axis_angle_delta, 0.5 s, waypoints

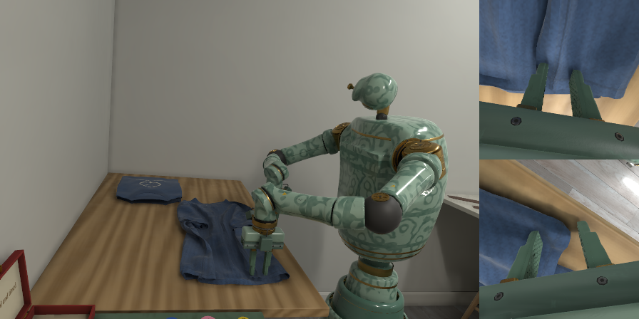R 409 -112 819, 3 -4 -100, -70 71 -5, 44. L 527 242 824, -1 0 -100, -100 0 1, 28. Base. Camera 810 1163 1319, -20 -96 -19, -98 18 11

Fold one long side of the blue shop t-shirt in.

right position: 0.0 0.0 -0.5
left position: 0.0 0.0 -0.3; rotation: -0.10 0.55 -0.83 0.1
base: 0.0 0.0 0.0
